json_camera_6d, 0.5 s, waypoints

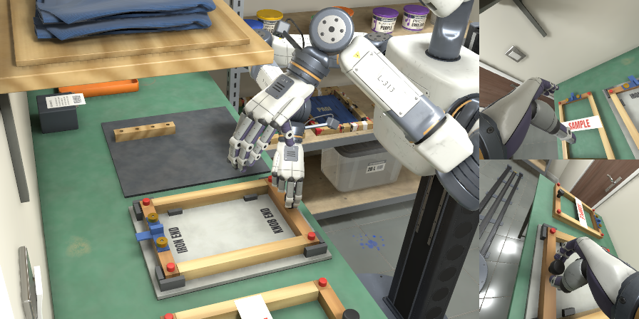R 130 93 1398, -5 82 57, -5 56 -82, 35, tips 14 21 124, 24 72 126, 5 71 125, -10 41 57, -22 41 52. L 39 -17 950, -5 83 56, 83 -28 49, 96, tips 15 12 123, 21 -106 124, 4 -106 125, -13 -107 122, -28 -104 102. Base. Camera 924, 5 -83 -56
{"right": {"position": [0.130, 0.093, 1.398], "rotation": [0.997, 0.070, -0.013, -0.050, 0.563, -0.825], "gripper": 0.035, "thumb": [0.014, 0.021, 0.124], "index": [0.024, 0.072, 0.126], "middle": [0.005, 0.071, 0.125], "ring": [-0.010, 0.041, 0.057], "little": [-0.022, 0.041, 0.052]}, "left": {"position": [0.039, -0.017, 0.950], "rotation": [-0.557, -0.486, 0.674, 0.829, -0.276, 0.486], "gripper": 0.096, "thumb": [0.015, 0.012, 0.123], "index": [0.021, -0.106, 0.124], "middle": [0.004, -0.106, 0.125], "ring": [-0.013, -0.107, 0.122], "little": [-0.028, -0.104, 0.102]}, "base": [0.000, 0.000, 0.000]}

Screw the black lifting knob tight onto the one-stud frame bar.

{"right": {"position": [0.128, 0.092, 1.397], "rotation": [0.695, -0.371, 0.616, 0.717, 0.419, -0.557], "gripper": 0.036, "thumb": [0.014, 0.020, 0.124], "index": [0.024, 0.072, 0.126], "middle": [0.006, 0.072, 0.125], "ring": [-0.010, 0.040, 0.065], "little": [-0.021, 0.038, 0.058]}, "left": {"position": [0.039, -0.016, 0.950], "rotation": [-0.557, -0.486, 0.673, 0.829, -0.277, 0.486], "gripper": 0.096, "thumb": [0.015, 0.012, 0.123], "index": [0.021, -0.106, 0.124], "middle": [0.004, -0.106, 0.125], "ring": [-0.013, -0.107, 0.122], "little": [-0.028, -0.104, 0.102]}, "base": [0.000, 0.000, 0.000]}
